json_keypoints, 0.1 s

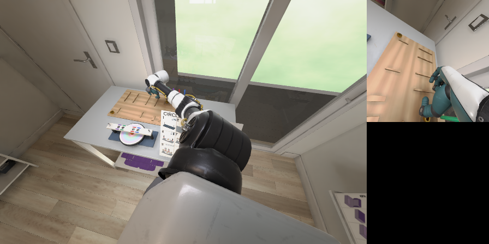R 493 -628 931, -1 -3 -100, 98 -21 0, 25, tips 16 19 107, 16 75 108, 6 44 75, -10 40 66, -21 40 59. Base. Head -67 53. Camera 21 -75 1549, 23 -55 -80, -92 -39 0
{"arm": {"points": [494.1, -624.1, 1051.0, 471.2, -623.3, 931.1, 515.2, -632.7, 931.1], "thumb": [16.4, 19.0, 106.7], "index": [16.3, 74.5, 107.7], "middle": [6.0, 43.6, 74.7], "ring": [-10.0, 39.8, 66.2], "little": [-21.1, 39.5, 59.1]}, "base": [0.0, 0.0, 0.000], "head": [-1.170, 0.926]}

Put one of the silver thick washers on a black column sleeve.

{"arm": {"points": [444.7, -627.9, 1023.2, 422.0, -629.7, 903.2, 467.5, -630.9, 903.2], "index": [16.0, 74.5, 107.6], "middle": [6.0, 44.3, 74.3], "ring": [-10.0, 39.7, 66.2], "little": [-21.5, 39.5, 58.4]}, "base": [0.0, -0.2, 0.000], "head": [-1.169, 0.926]}
